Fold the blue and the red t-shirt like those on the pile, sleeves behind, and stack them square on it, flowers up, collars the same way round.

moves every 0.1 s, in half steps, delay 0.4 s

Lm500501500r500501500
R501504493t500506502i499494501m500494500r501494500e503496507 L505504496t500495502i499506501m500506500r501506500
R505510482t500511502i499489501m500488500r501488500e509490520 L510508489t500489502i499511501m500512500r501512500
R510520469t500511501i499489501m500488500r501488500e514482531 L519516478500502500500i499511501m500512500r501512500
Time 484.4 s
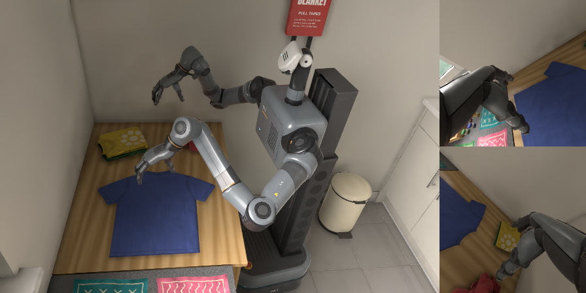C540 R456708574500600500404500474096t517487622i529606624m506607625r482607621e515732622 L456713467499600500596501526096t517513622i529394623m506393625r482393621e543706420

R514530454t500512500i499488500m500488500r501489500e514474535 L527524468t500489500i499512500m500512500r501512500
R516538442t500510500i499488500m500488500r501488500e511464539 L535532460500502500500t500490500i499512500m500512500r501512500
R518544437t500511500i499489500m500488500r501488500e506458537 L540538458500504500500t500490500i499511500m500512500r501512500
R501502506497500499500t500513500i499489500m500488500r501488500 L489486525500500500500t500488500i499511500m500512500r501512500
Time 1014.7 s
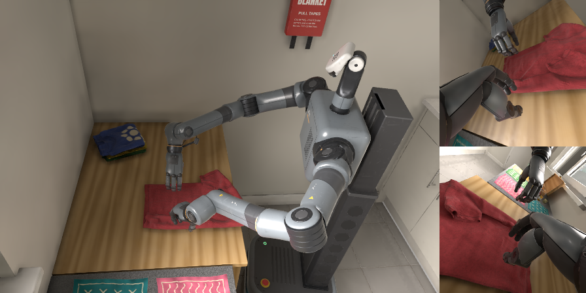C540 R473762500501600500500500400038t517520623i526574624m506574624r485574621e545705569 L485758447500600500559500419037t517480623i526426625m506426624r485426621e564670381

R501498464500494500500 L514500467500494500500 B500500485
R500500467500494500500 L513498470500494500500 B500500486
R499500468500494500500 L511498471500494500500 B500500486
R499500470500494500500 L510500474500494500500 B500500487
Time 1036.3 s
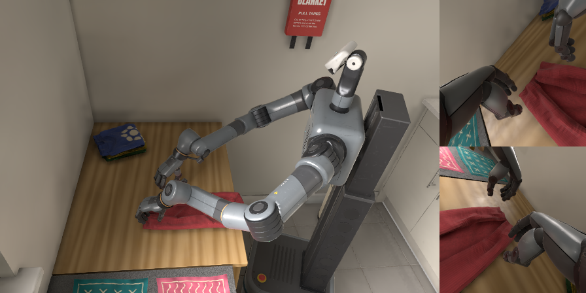C540 R464764498500600500418500443034t517522624i526572625m506572624r485572621e558715563 L452765458500600500597500477033t517478624i526428625m506429625r485428621e541685397

R500500504 L498500505 B500500503
R501500506500502500500 L499500507500502500500 B500500506
R501500508 L500500509 B500500509
R500500511500502500500 L499500512500502500500e495494504 B500500511
R500498515500502500500 L496498515500502500500 B500500512
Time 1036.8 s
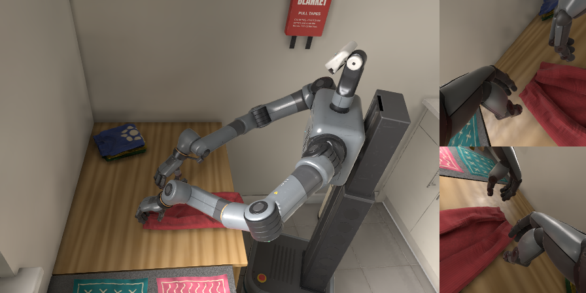C540 R464764499500600500418500443034t517522624i526572625m506572624r485572621e558715563 L452765458500600500597500477033t517478624i526428625m506429625r485428621e541685398

R501500522500504500500 L495500522500504500500 B500500514
R501500526500506500500 L495500528500506500500 B500500516
R501500530500506500500 L494500531500506500500 B500500518
R500500533500506500500 L492500536500506500500 B500500519
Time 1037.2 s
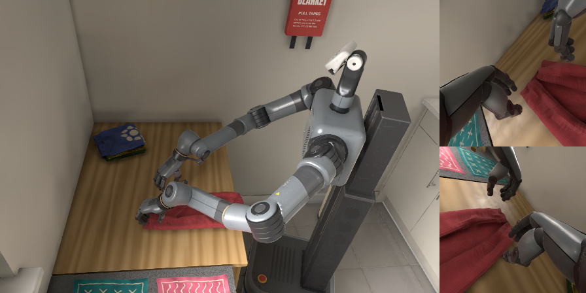C540 R464764496500600500419500442034t517522624i526572625m506572624r485572621e557715563 L452765456500600500598500479033t517478624i526428625m506429625r485428621e542685397

R499500538500506500500 L490500542500506500500 B500500520
R499500542500506500500 L489500544500506500500 B500500521
R501500546500508500500e509502533 L488500547500508500500 B500500522
R501498546500508500500 L487498550500508500500 B500500523
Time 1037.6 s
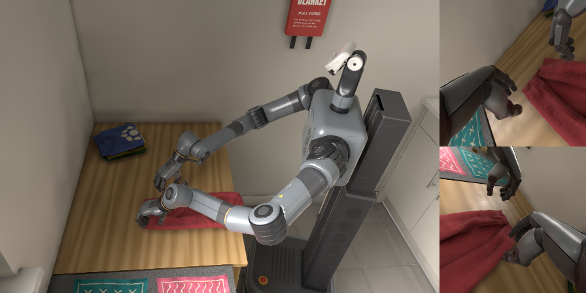C540 R464764494500600500419500441034t517522624i526572625m506572624r485572621e556717564 L453765454500600500598500479033t517478624i526428625m506429625r485428621e545686396

R500500548500508500500 L488498551501508502500 B500500524
R500500548500510500500 L489500553501508502500 B500500524
R499500551500510500500 L487500554500510500500 B500500524
R500500553502508499500 L485500555500510500500 B500500523
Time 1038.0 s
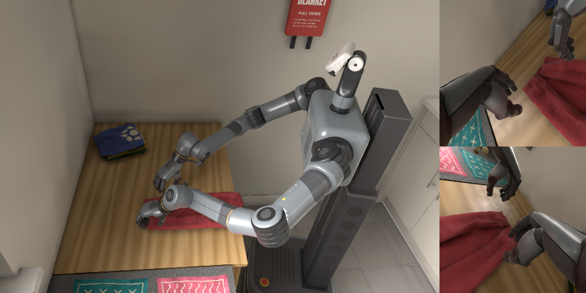C540 R464764493499600500420500440034t517522624i526572625m506572624r485572621e553718565 L453765452500600500598500480033t517478624i526428625m506429625r485428621e547688395

R501500555501508497500 L486500557500510500500e473504532 B500500523
R500500553499510498500 L486498557500508500500e475502531 B500500522
R500500548500510500500 L486498552500508500500e478502530 B500500521
R500500548500508500500 L488500551500510500500 B500500520
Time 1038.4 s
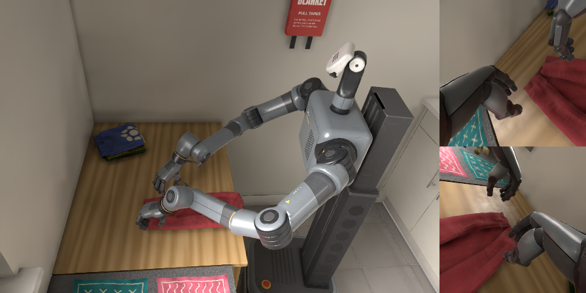C540 R464764492499600500420499440034t517522624i526572625m506572624r485572621e551719567 L454765451500600500598500481033t517478624i526428625m506429625r485428621e549691396

R499498547500508500500 L489500549500508500500 B500500519
R500500544500508500500 L489500549501508502500 B500500517
R499500542500508500500 L490500546501508502500 B500500515
R500500539500506500500 L490500540500506500500 B500500514
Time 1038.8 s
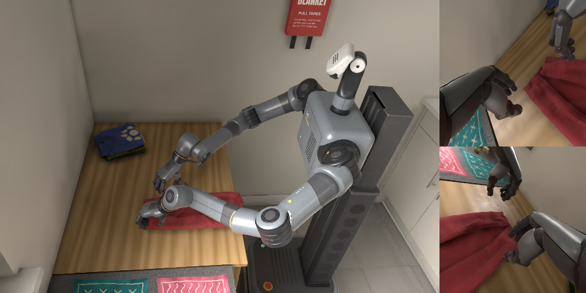C540 R464764492500600500420500440034t517522624i526572625m506572624r485572621e549721569 L453765452500600500598500481033t517478624i526428625m506429625r485428621e550692398

R500500535502506499500 L491498537500506500500 B500500512
R500500529502506499500 L493498532500506500500 B500500510
R499500527500504500500 L494500529500504500500 B500500508
R501500522500504500500 L495500522500504500500 B500500506
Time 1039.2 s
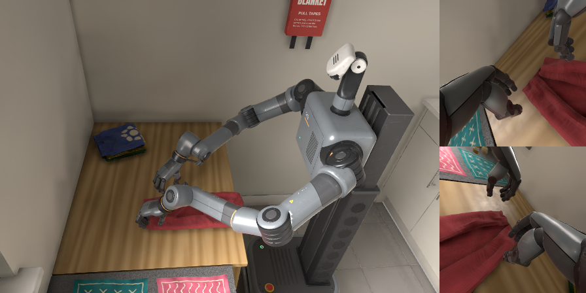C540 R464764494500600500419500441034t517522624i526572625m506572624r485572621e548722572 L453765453500600500598500480033t517478624i526428625m506429625r485428621e551693400

R502500519 L496500520
R500500515500502500500 L496500515500502500500
R500500511500502500500 L498500514500502500500
R500500509 L498498510
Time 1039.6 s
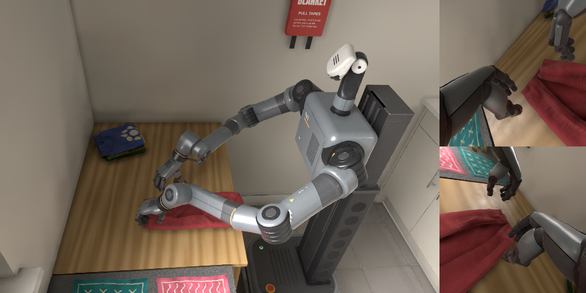C540 R464764496500600500419500441034t517522624i526572625m506572624r485572621e548722573 L453765455500600500598500479033t517478624i526428625m506429625r485428621e551694402

L500498504
hold
hold
R491500495500502500500 L497500503
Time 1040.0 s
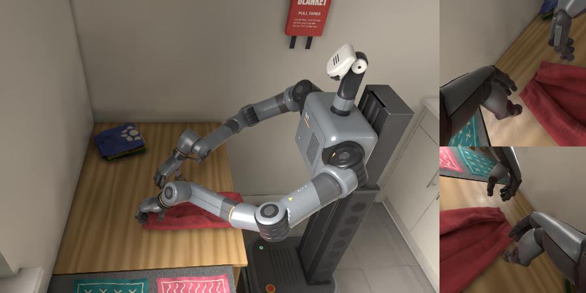C540 R464764498500600500418500443034t517522624i526572625m506572624r485572621e549722575 L452765458500600500597500477033t517478624i526428625m506429625r485428621e550695404

R481500491 L492502506
R469504485500504500500 L489504509500502500500
R461508482500506500500 L485508511500504500500
R454510481500508500500 L483512512
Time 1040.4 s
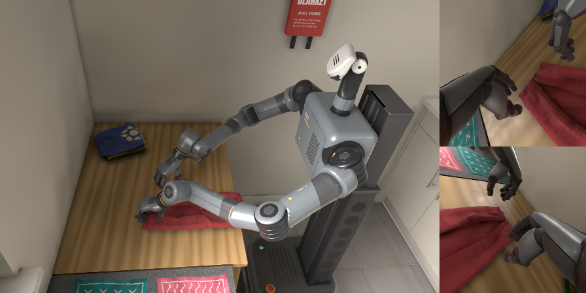C540 R464764499500600500418500443034t517522624i526572625m506572624r485572621e549722575 L452764458500600500597500477033t517478624i526428625m506429625r485428621e550695405

R453516479500510500500 L483516512500502500500
R458520480500510500500 L483520512500504500500
R461522482499510503500 L484524509
R465530485499506503500 L486528504
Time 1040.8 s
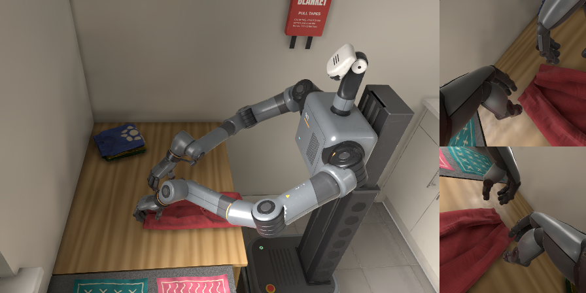C540 R457765495500600500416500446034t517522624i526572625m506572624r485572621e545721570 L449766461500600500597500476033t517478624i526428625m506429625r485428621e548695408

R469540485 L488532503
R478542490 L492536501
R489540494 L496536500
R497532497 L500528500
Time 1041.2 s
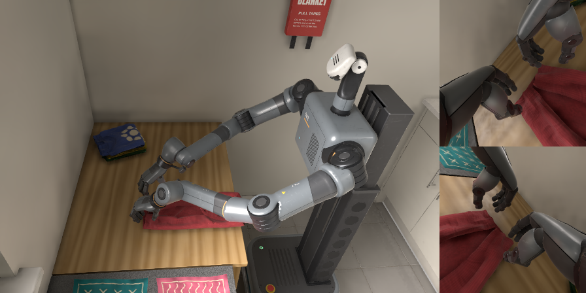C540 R447770491500600500412500452034t517522624i526572625m506572624r485572621e541719559 L446771463501600500597499474033t517478624i526428625m506429625r485428621e546697414

R500522500 L501520502
R500514500 L500514500
R500510500 L500510500
R500510500 L500508500
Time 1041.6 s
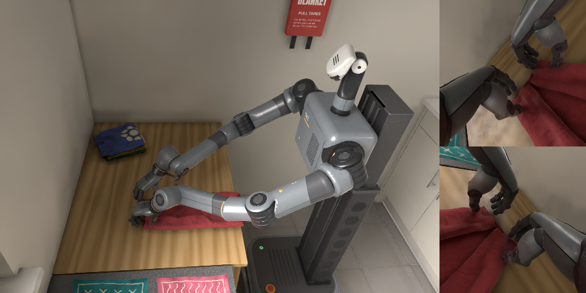C540 R443779489500600500412500452034t517522624i526572625m506572624r485572621e539717550 L444778463501600500597499474033t517478624i526428625m506429625r485428621e545701420

R501512502t500501500 L500508500
R501512502
L499508498
Lt500501500
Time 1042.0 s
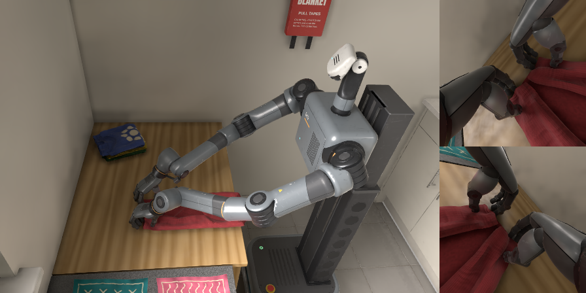C540 R443781489500600500412500452034t517521624i526572625m506572624r485572621e539717548 L444781463500600500597500474033t517478624i526428625m506429625r485428621e545703422

Ri500499500
Rt500503500i500496500m500498500r500498500 Lt500497500i500505500m500504500r500503500
R501512502t500505500i499494500m500496500r500496500 Lt500495500i499507500m500506500r500505500
R503512503i499494500m500496500r500496500 L502508499
R503512503i499494500m500496500r500496500 L504508498t500495500i499507500m500506500r500505500
R503512503t501505500i499494500m500495500r500496500 Lt501495500i499507500m500506500r500505500
